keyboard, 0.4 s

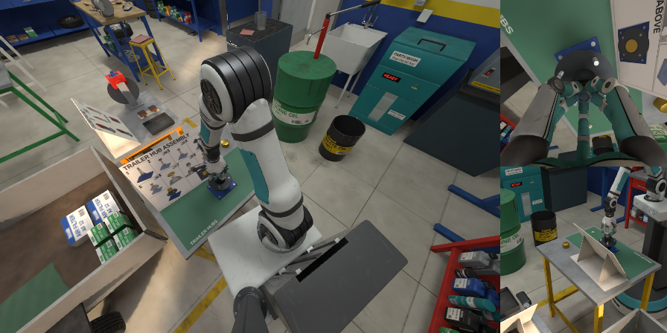R -165 760 443, 0 100 0, 49 0 87, 20, tips 0 -17 146, 18 -6 146, 11 15 146, -10 14 146, -16 -5 146. Base. Camera 894, 0 84 55, 100 0 0

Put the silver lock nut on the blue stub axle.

> e45 x14
